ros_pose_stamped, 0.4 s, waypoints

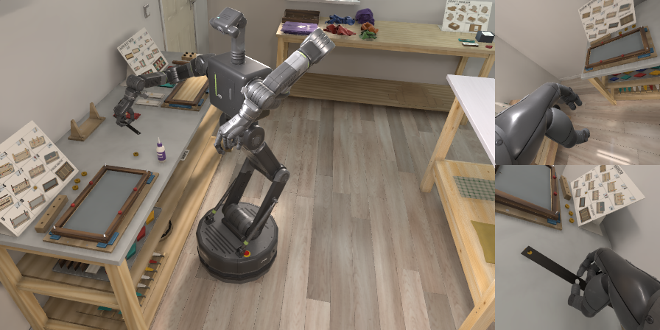R 418 -385 108, 0 -1 -100, 99 14 0, 7, tips 18 31 107, 18 61 108, 6 44 66, -10 37 61, -21 40 53. L 331 393 362, 0 0 -100, -95 30 0, 46, tips 15 -16 124, 24 -77 125, 6 -77 125, -10 -40 66, -22 -39 60. Base. Camera 959 1250 1119, -50 -61 -62, -78 63 1
right_pose: {position: {x: 0.4184, y: -0.3852, z: 0.1081}, orientation: {x: 0.654, y: 0.756, z: -0.004, w: 0.002}}
right_gripper: {position: 0.0067}
right_thumb: {thumb_x: 0.0175, thumb_y: 0.0308, thumb_z: 0.1069}
right_index: {index_x: 0.0179, index_y: 0.0612, index_z: 0.1082}
right_middle: {middle_x: 0.0064, middle_y: 0.0436, middle_z: 0.0657}
right_ring: {ring_x: -0.0098, ring_y: 0.0371, ring_z: 0.0606}
right_little: {little_x: -0.0214, little_y: 0.0400, little_z: 0.0525}
left_pose: {position: {x: 0.3309, y: 0.3931, z: 0.3616}, orientation: {x: 0.592, y: -0.806, z: 0.001, w: 0.001}}
left_gripper: {position: 0.0459}
left_thumb: {thumb_x: 0.0148, thumb_y: -0.0161, thumb_z: 0.1242}
left_index: {index_x: 0.0237, index_y: -0.0769, index_z: 0.1252}
left_middle: {middle_x: 0.0057, middle_y: -0.0770, middle_z: 0.1248}
left_ring: {ring_x: -0.0102, ring_y: -0.0399, ring_z: 0.0657}
left_little: {little_x: -0.0216, little_y: -0.0389, little_z: 0.0598}
base: {forward: 0.0000, left: 0.0000, turn_left: 0.000}

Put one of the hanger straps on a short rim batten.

right_pose: {position: {x: 0.4897, y: -0.2506, z: 0.1132}, orientation: {x: 0.536, y: 0.844, z: 0.000, w: 0.001}}
right_gripper: {position: 0.0000}
right_thumb: {thumb_x: 0.0175, thumb_y: 0.0361, thumb_z: 0.1038}
right_index: {index_x: 0.0189, index_y: 0.0540, index_z: 0.1051}
right_middle: {middle_x: 0.0064, middle_y: 0.0436, middle_z: 0.0654}
right_ring: {ring_x: -0.0099, ring_y: 0.0371, ring_z: 0.0607}
right_little: {little_x: -0.0211, little_y: 0.0401, little_z: 0.0524}
left_pose: {position: {x: 0.3314, y: 0.3936, z: 0.3613}, orientation: {x: 0.592, y: -0.806, z: 0.001, w: 0.001}}
left_gripper: {position: 0.0460}
left_thumb: {thumb_x: 0.0149, thumb_y: -0.0164, thumb_z: 0.1242}
left_index: {index_x: 0.0237, index_y: -0.0762, index_z: 0.1251}
left_middle: {middle_x: 0.0058, middle_y: -0.0769, middle_z: 0.1249}
left_ring: {ring_x: -0.0104, ring_y: -0.0401, ring_z: 0.0658}
left_little: {little_x: -0.0213, little_y: -0.0391, little_z: 0.0591}
